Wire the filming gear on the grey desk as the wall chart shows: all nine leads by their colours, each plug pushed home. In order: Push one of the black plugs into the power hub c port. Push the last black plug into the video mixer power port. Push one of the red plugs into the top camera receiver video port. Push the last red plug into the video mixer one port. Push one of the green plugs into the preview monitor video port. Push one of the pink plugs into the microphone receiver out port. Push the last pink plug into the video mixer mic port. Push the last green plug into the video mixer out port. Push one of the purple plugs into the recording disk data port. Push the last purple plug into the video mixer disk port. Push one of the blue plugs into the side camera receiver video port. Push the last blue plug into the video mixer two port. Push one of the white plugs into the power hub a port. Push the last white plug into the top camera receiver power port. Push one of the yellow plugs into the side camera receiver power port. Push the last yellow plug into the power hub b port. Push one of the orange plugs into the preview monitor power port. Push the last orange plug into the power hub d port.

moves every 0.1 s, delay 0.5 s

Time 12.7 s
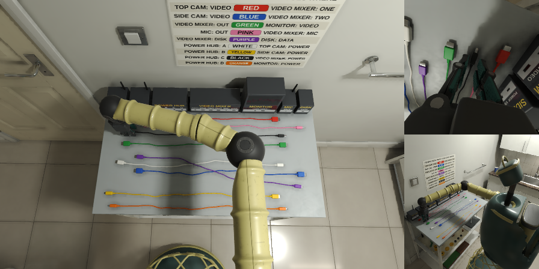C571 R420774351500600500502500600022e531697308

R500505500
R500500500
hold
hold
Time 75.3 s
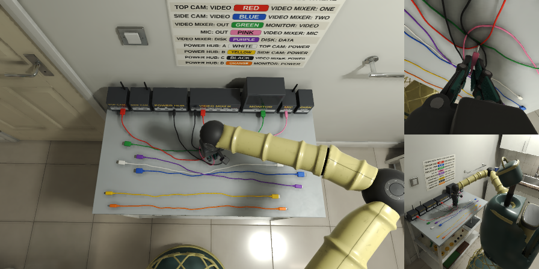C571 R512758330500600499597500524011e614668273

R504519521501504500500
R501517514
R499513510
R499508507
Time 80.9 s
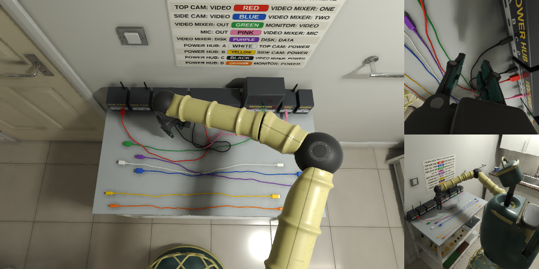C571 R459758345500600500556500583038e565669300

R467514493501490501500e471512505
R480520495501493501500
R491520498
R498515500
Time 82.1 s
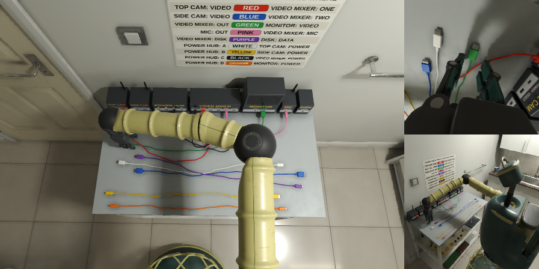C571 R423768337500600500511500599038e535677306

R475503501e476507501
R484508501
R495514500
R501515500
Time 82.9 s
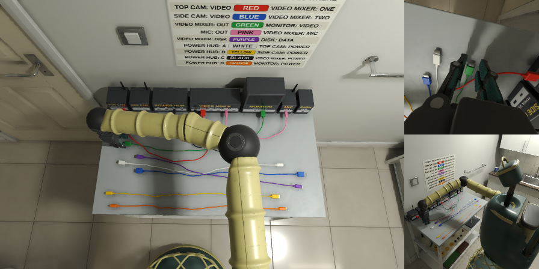C571 R412772338501600500511500599029e523681307

R514500498
R516500498
R515499498
R516500498
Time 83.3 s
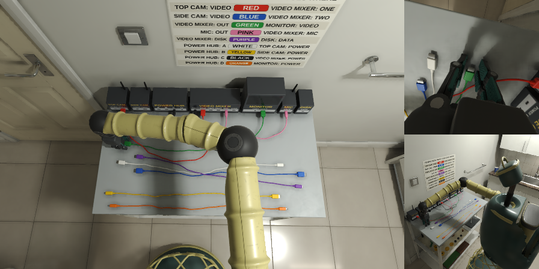C571 R413775338500600500511500599029e524682307

R515500498e514501500
R509501499
R503502500500500500471
hold
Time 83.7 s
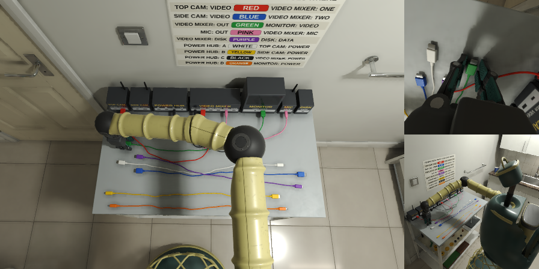C571 R420775337500600500511500599029e531682307

hold
hold
hold
hold
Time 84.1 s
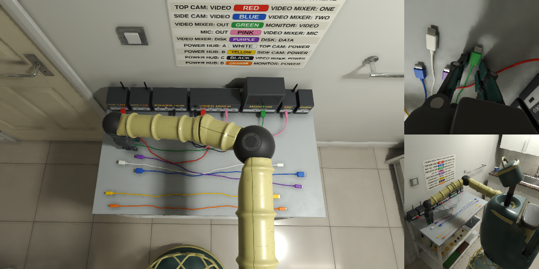C571 R424776336500600500511500599029e535682307

R502493500
R504483500500501500500
R508471500500503500500e511483497
R514464497500506500500e517481496
R526467487499510500500e531478493
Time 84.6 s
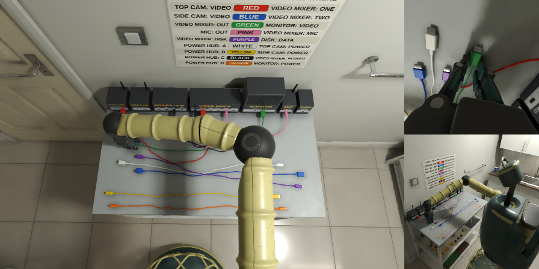C571 R424776336500600500511500599020e535682307

R537476475499513500500e540479491
R544487466500515500500e545483489
R546496462499516500500e547486487
R546500461499518500500e547488485
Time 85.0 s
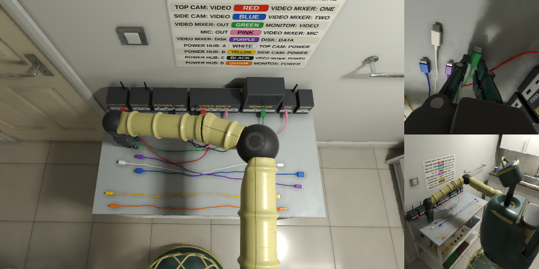C571 R427767336500600501515499599020e540675305

R546500461499520499500e545490484
R548501462499521499500e545493482
R550501466499521500500e549493478
R554501475499522500500e550496475
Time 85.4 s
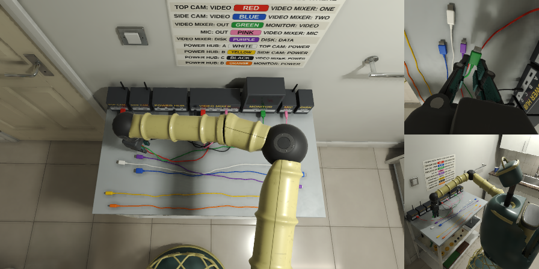C571 R446758322499600501538499593020e560666301

R557500485499522500500e554499471
R556500502498522500500e550502471
R553501520499522499500e543503473
R545501536499522499500e530505480
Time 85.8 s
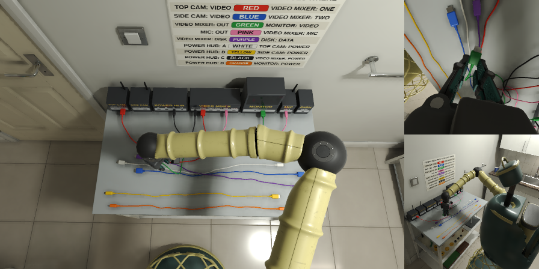C571 R464758308500600501561499579020e581663292

R538501546500521499500e519505487
R532500552500520499500e509504494
R528500554500519499500e503504499
R526500554501517499500e499504502
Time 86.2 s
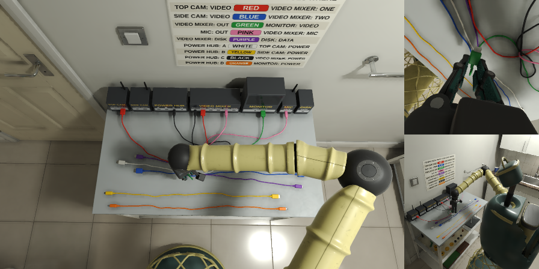C571 R489757305499600500584501554020e603663280

R525501552501515500500e498505503
R521506547501513500500e496506505
R516511541501510499500e493508508
R509517531501506499500
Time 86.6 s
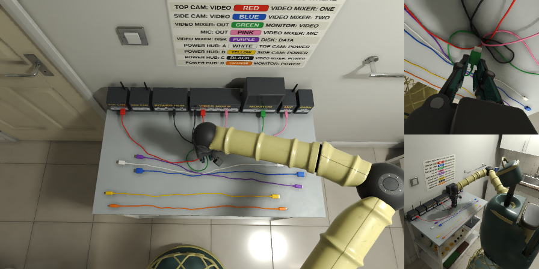C571 R506758329500600499597500522020e608665276

R504520521501504499500
R502518514
R500514510
R499508507
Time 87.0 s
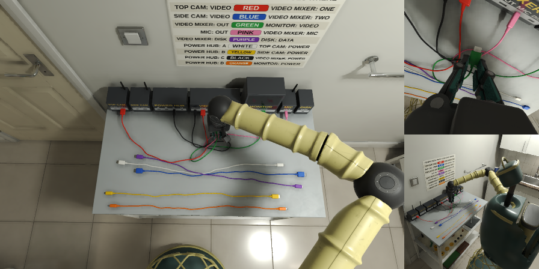C571 R515760350500600499600500503020e606668279

R499504506
R500502504
R500501503
hold
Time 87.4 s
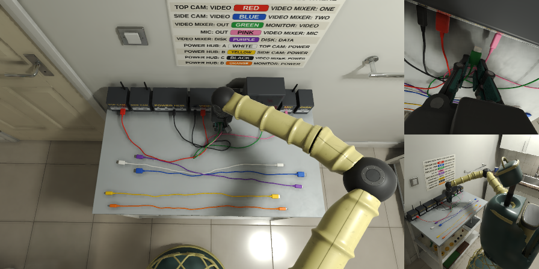C571 R517768357500600500600500499020e603672282

R499500501
R499500501
hold
hold
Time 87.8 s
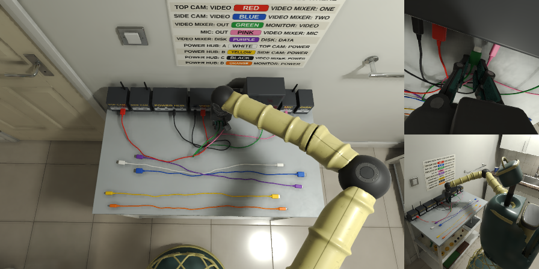C571 R517769359500600500600500499020e601672283

hold
hold
hold
R498500503
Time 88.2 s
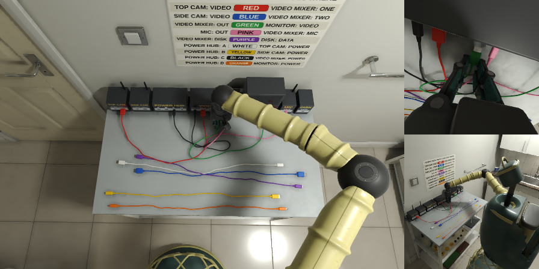C571 R516769359500600500600500499020e601672283

R497500506
R498500508
R499499509
R500499509
R500500509
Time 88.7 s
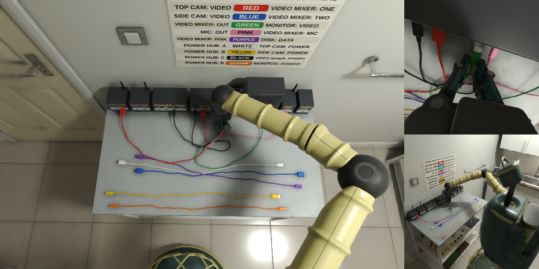C571 R516769360500600500600500499020e601672284

R500499510
R500500509
R500500506
hold
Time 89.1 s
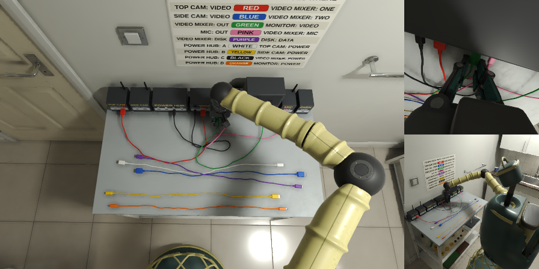C571 R516769364500600499600500499020e598673285

R501500505
R500500506
hold
hold
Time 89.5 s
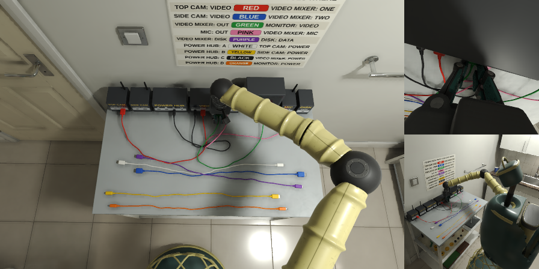C571 R516769365500600499600500499020e597673286

hold
R501499503
R501499501502500501510
R501499500502500500506
hold
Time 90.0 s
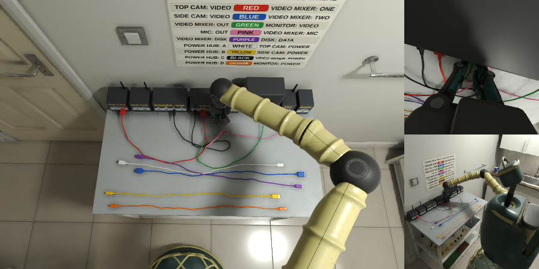C571 R516769365500600499600500499020e596673286

hold
R499498499
R500490495
R502481490500501500505
R509474480500505500500e519488484
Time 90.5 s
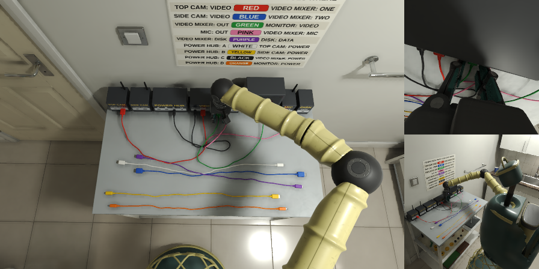C571 R516769366500600500600500499026e597672286

R519475471500510500500e529489476
R532484464500516500500e538491468
R542493460499522501500e543495462
R545498459499527501500e544499458
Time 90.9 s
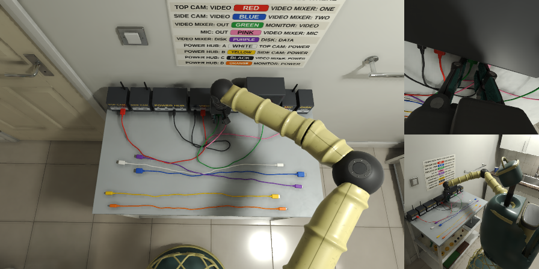C571 R516765363500600501600500498026e599669284

R546500459499529500500e542502456
R546500458499531500500e540504454
R545500458499533500500e540508451
R546500458499534500500e538511448
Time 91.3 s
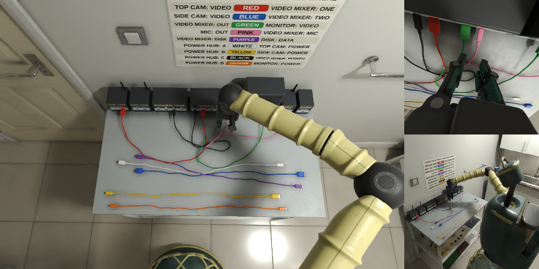C571 R527758351500600501598500480031e615666270

R546501458499535500500e536515445
R546500458499534500500e534520442
R546500458499533500500e532526439
R546501459499530500500e528531438
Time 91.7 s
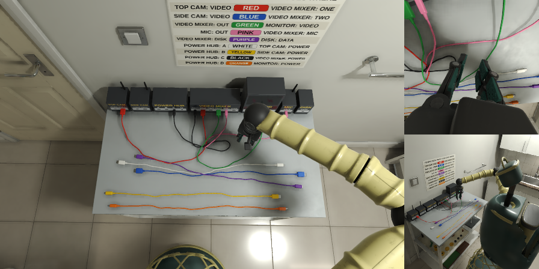C571 R547757333500600501579501439031e634668250

R544501460499527500500
R540504463499523499500
R535509468499518499500
R524517478499513499500
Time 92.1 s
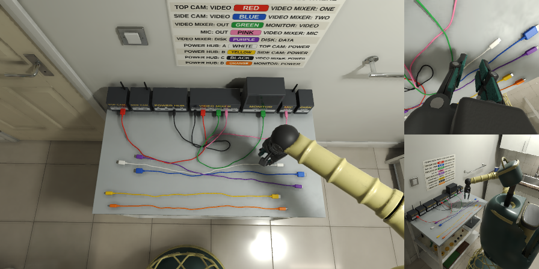C571 R570757312499600501532501405031e649677223

R514522487499508499500
R506521494
R501516498500501500500
R500508500
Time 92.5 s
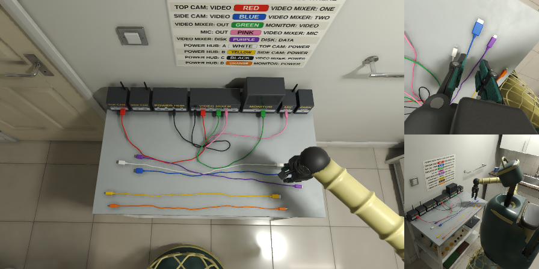C571 R586759298499600501501501400031e658692198

R500502500
hold
hold
R496507501500501500491
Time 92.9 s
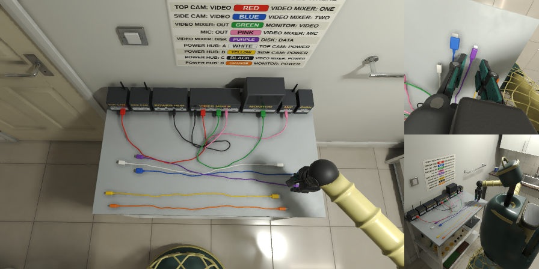C571 R592767293500600500491500400031e658696193

R494515502
R496515501
R499511500
R500506499
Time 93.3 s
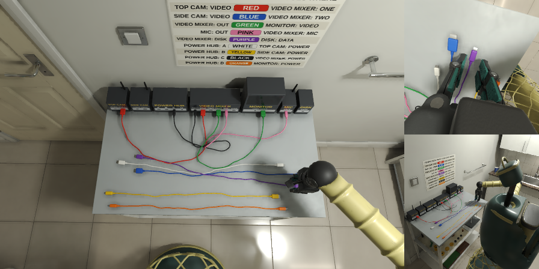C571 R592769293500600501491501400031e658696193

R499503500500501500478
hold
hold
hold
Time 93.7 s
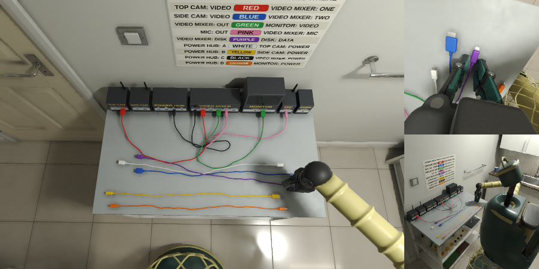C571 R591775293500600500490500401022e658695196

hold
hold
R499491500
R500480500500498500500
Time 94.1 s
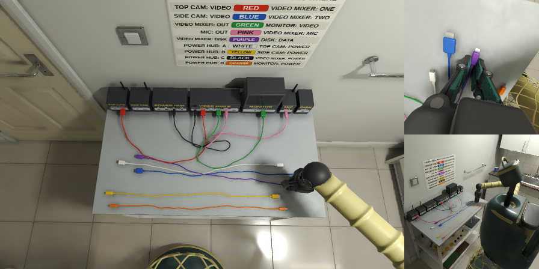C571 R590776293500600500489500401013e658694196

R501468503500491500500
R502462510500483499500
R508468528499473499500
R513480544499466499500
R515491551499463500500
R515497549500462500500e490479536
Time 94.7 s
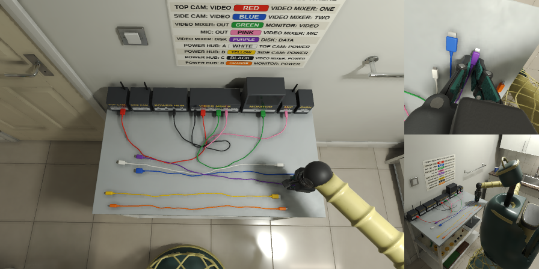C571 R591770293500600500492500400013e658695195

R515498547501461499500e489485535
R515499546501461499500
R515500548501462499500
R515500549501462499500
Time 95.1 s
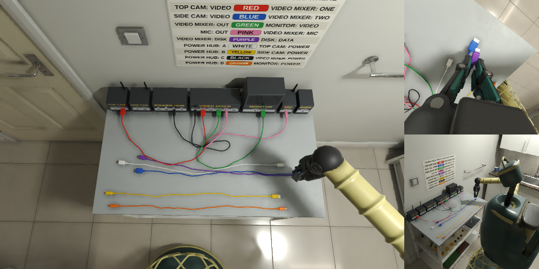C571 R595758308500600500536500407013e655685207

R514503549501465499500
R513507547501470500500e482495537
R509514538501477500500e484502532
R506520527501485499500
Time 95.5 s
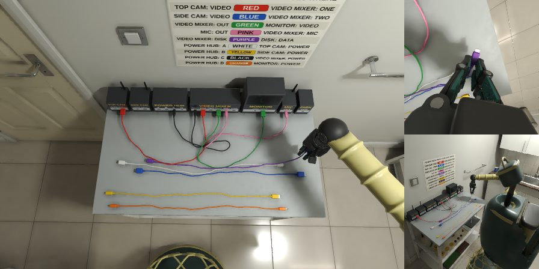C571 R603758332500600499586500449013e650678223

R503519517501493499500
R500514511
R500510507
R499506506
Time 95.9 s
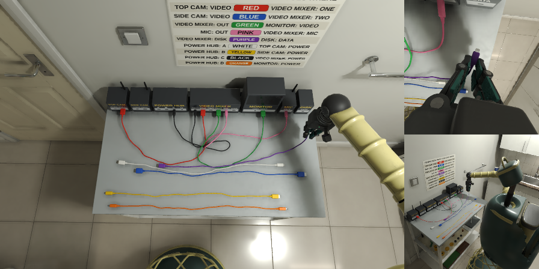C571 R608761352499600499600501492013e641675240

R500504504
R500502503
R499500502
R499499502
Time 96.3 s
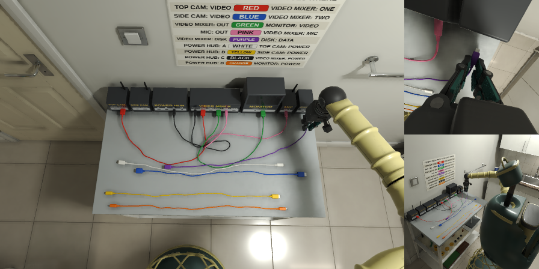C571 R609767358500600500600500499013e638676246

hold
hold
hold
R498499501
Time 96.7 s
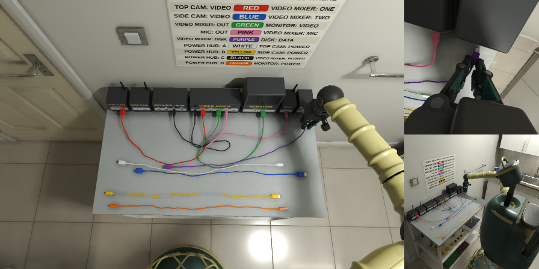C571 R609769360500600500600500498013e637676248

R496499505501499500500
R496499508
R498499509
R499499509
R499499509
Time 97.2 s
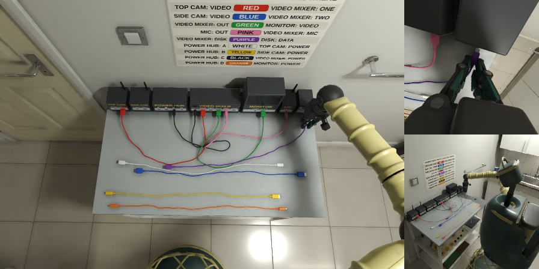C571 R609769360500600500600500498013e636676248

R500499510
R499499507
hold
R499499504501500500500
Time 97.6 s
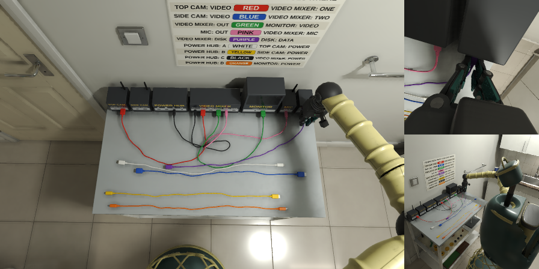C571 R608769364500600500600500499013e634676252

R499499506
hold
hold
hold
